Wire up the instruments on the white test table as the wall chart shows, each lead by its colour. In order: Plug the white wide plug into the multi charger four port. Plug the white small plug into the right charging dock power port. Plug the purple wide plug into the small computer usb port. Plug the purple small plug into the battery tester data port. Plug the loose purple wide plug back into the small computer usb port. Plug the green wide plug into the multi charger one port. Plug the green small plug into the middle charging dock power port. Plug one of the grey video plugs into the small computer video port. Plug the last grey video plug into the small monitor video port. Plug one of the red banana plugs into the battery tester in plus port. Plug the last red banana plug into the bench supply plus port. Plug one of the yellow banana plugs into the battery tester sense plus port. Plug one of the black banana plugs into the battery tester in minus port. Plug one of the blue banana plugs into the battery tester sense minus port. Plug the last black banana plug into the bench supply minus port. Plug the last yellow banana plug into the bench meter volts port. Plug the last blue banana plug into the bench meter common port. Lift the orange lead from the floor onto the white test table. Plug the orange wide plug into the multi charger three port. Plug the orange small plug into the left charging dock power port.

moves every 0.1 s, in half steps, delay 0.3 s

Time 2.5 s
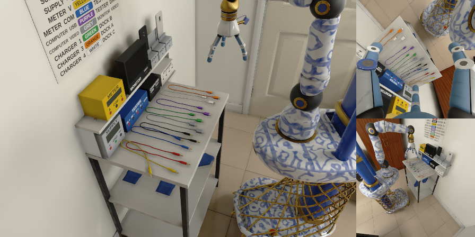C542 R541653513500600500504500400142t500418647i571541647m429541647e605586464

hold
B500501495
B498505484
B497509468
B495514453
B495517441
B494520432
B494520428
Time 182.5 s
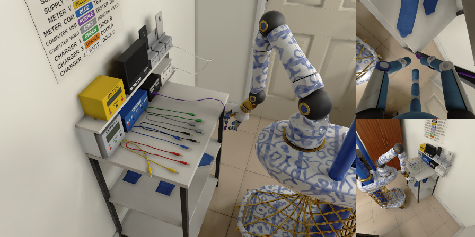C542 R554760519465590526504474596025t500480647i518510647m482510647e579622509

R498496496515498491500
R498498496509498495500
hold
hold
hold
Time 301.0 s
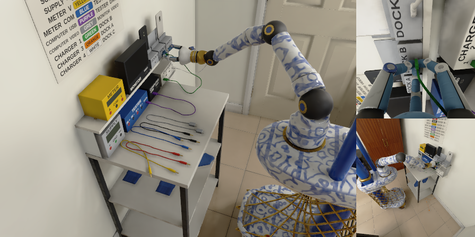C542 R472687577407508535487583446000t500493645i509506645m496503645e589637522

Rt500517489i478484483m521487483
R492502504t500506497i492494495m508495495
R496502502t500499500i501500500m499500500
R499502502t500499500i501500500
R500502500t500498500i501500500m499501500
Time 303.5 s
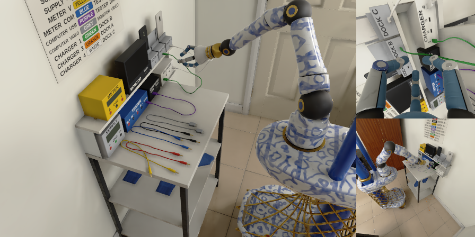C542 R495689563420547536499560420033t500475647i521513646m479512646e602610507

R514518424444550484500
R515518427447552486500
R513516429450554489500
R515516430456554491500
R515516433462552490500
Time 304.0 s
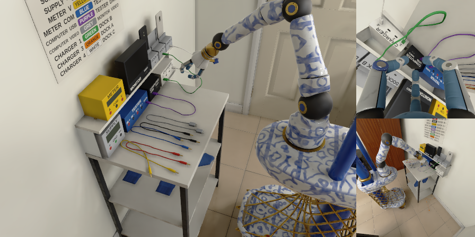C542 R501695544444578528474516405033t500475647i521513646m479512646e594601492

R514516434465552490500
R513516436467552489500
R513514436470552489500
R513514436473552489500
R513514436476552488500
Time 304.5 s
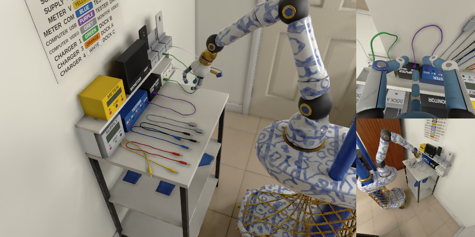C542 R505700525463591518432487428033t500475647i521513646m479512646e588597481

R515514436479552488500
R514512437479550488500
R514510437482550488500
R515510440484552488500
R516510438487550484500
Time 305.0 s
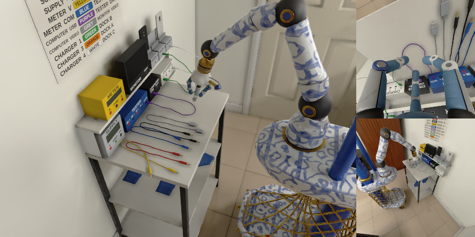C542 R510704508479597510406482471033t500475647i521513646m479512646e583596473

R516512441488548486500
R513510449492542488500
R510506459493534489500
R507504472496522492500
R502502484498512496500
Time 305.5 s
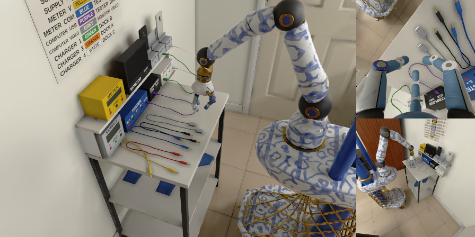C542 R514707492494600503402493518033t500475647i521513646m479512646e579595467

R503500492500506497500
R501500498
hold
hold
R498514493
